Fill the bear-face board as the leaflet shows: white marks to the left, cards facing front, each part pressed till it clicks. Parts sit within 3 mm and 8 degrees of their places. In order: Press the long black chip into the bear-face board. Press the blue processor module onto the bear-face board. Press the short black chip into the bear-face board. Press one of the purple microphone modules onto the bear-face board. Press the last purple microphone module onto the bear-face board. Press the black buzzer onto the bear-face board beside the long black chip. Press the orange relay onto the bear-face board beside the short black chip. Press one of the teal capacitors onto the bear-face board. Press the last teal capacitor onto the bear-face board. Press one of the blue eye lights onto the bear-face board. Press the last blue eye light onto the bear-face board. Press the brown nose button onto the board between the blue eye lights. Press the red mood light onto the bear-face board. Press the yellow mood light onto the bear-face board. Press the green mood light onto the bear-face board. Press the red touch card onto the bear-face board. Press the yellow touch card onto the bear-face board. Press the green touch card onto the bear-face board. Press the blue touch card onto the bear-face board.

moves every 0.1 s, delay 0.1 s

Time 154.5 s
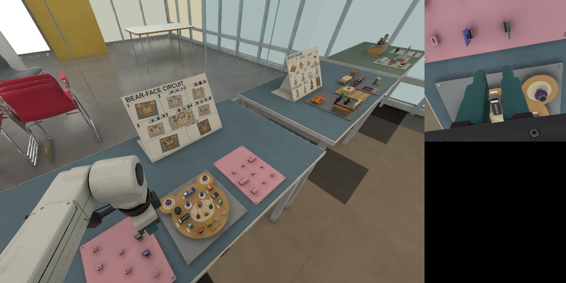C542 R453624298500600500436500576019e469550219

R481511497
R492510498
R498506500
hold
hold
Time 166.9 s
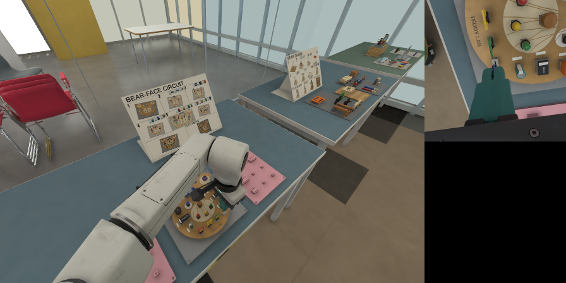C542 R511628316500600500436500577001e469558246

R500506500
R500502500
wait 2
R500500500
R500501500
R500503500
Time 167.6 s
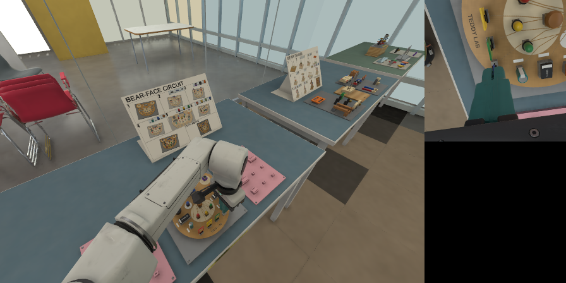C542 R511630316500600500436500577001e469559246

R500504500
R500505500
R500506500
R500507500
R500507500
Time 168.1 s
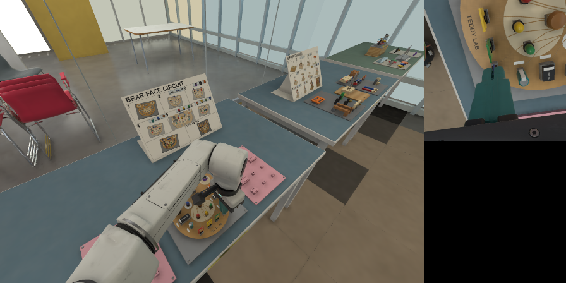C542 R511632316500600500436500577001e469561246

hold
hold
R500502500500500500512
R500500500
R500499500
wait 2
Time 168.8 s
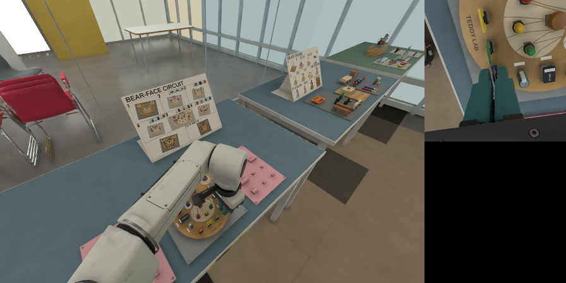C542 R511632316500600500436500577013e469561246

hold
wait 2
R500494500
R500487500500500500540
R500475499500500500540
R498465499500500500540
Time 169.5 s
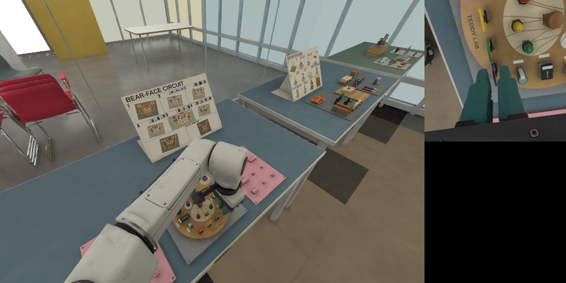C542 R511628316500600500436500577013e468558246

R492456498500500500540e492473496
R485453496500500500540e492469491
R475455492500500500540e493470481
R466462489500500500540
R458472487500500500540
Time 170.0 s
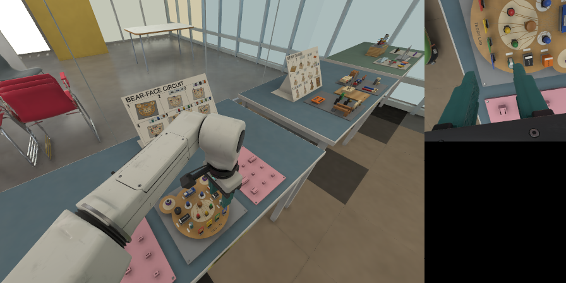C542 R503606313500600500436500577051e465544238

R455482486500500500538e501494468
R459493487
R466501489
R478506493
R488507496
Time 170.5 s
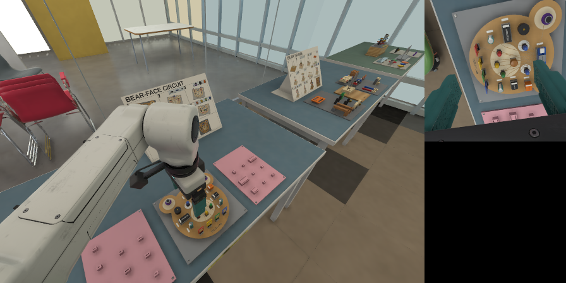C542 R482600307500600500436500577094e466542225

R496505499
hold
R500500500
hold
hold
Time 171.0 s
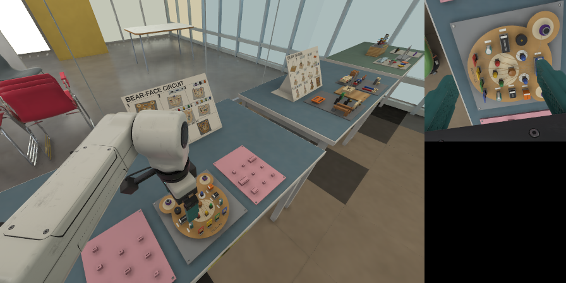C542 R481602306500600500436500577094e466543225

hold
hold
hold
hold
hold
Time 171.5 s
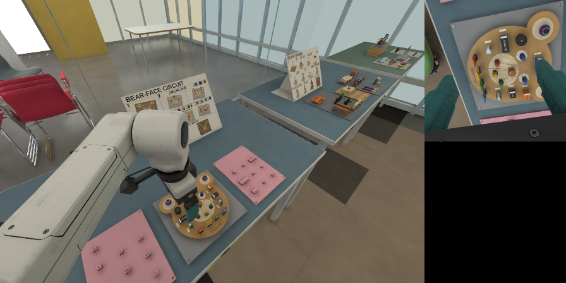C542 R481602306500600500436500577094e466543225

done
